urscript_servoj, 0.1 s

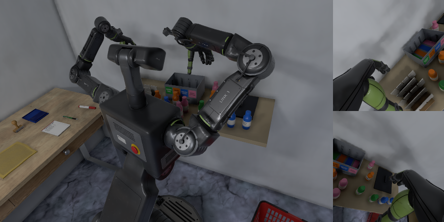R joints 141 23 -88 106 -75 94 -97, 360 -21 363, 0 0 -100, 100 0 0, 96, tips 15 -12 123, 21 106 124, 4 106 125, -13 107 122, -28 104 102. L joints -45 93 99 108 95 -106 23, 334 436 333, 0 0 -100, -100 -2 0, 90, tips 15 7 124, 24 -97 126, 6 -100 125, -9 -40 66, -21 -39 59. Torso joints 406. Base. Camera -358 -537 797, 55 58 -60, 66 -74 -10
servoj([2.4612, 0.4051, -1.5320, 1.8475, -1.3167, 1.6383, -1.6861]) # right
rq_move(0) # right
set_thumb([0.015, -0.012, 0.123]) # right
set_index([0.021, 0.106, 0.124]) # right
set_middle([0.004, 0.106, 0.125]) # right
set_ring([-0.013, 0.107, 0.122]) # right
set_little([-0.028, 0.104, 0.102]) # right
servoj([-0.7894, 1.6245, 1.7330, 1.8926, 1.6587, -1.8518, 0.3986]) # left
rq_move(17) # left
set_thumb([0.015, 0.007, 0.124]) # left
set_index([0.024, -0.097, 0.126]) # left
set_middle([0.006, -0.100, 0.125]) # left
set_ring([-0.009, -0.040, 0.066]) # left
set_little([-0.021, -0.039, 0.059]) # left
set_torso([0.406])
set_base([0.000, 0.000, 0.0000])

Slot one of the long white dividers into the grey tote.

servoj([2.4611, 0.4042, -1.5321, 1.8467, -1.3167, 1.6383, -1.6861]) # right
servoj([-0.8366, 1.5647, 1.6600, 1.9286, 1.5869, -1.7367, 0.4008]) # left
rq_move(67) # left
set_thumb([0.015, -0.006, 0.124]) # left
set_index([0.024, -0.086, 0.125]) # left
set_middle([0.006, -0.088, 0.125]) # left
set_little([-0.021, -0.039, 0.060]) # left
